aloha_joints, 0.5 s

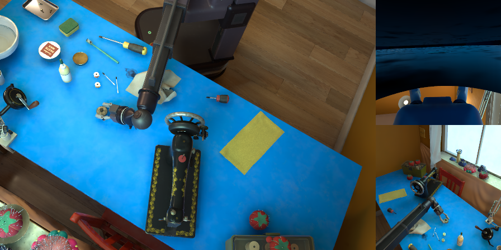R joints -62 177 179 -59 -100 -84, 569 633 14, 67 -55 -50, 63 77 0, 41. Torso joints 362. Camera 564 1207 1250, -23 -33 -92, -95 26 14
[-1.088, 0.177, 0.179, -1.037, -1.749, -1.469, 0.58, 0.362]

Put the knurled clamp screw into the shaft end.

[-1.088, 0.177, 0.179, -1.038, -1.749, -1.469, 0.43, 0.378]
